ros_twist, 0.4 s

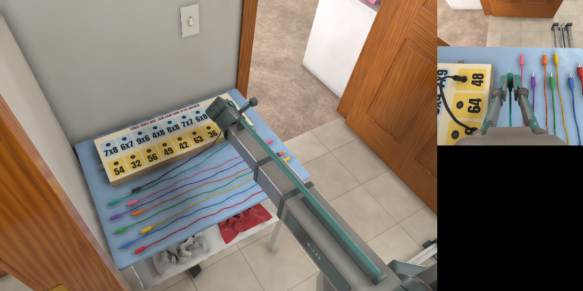R 411 -630 90, -46 -44 -77, -69 72 0, 11. Base. Camera 378 222 1030, 11 -62 -78, -98 -20 2

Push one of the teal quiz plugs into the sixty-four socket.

twist: {linear: {x: 0.029, y: -0.021, z: 0.130}, angular: {x: 0.49, y: -0.47, z: 0.15}}
gripper: {position: 0.000}
cmd_vel: {linear: {x: 0.000, y: 0.000}, angular: {z: 0.000}}
